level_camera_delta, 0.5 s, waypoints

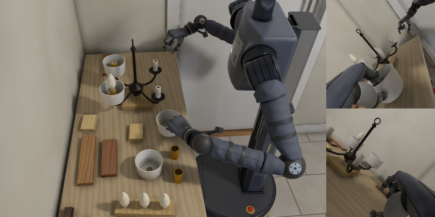R 32 932 1417, -48 85 -23, -77 -53 -36, 32, tips 15 14 124, 15 79 126, 6 44 74, -10 40 66, -21 39 60. L 55 969 888, -27 85 45, 44 53 -73, 1, tips 15 -38 124, 24 -54 125, 7 -54 126, -10 -40 59, -21 -39 53. Base. Camera 1894, 0 69 72, 100 0 0

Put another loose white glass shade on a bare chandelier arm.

R500500500t500500500i500500500m500500500r500500500l500500500 L500387533501528501499t501484494i499506498m498510495r499498498l500499499 B500500500
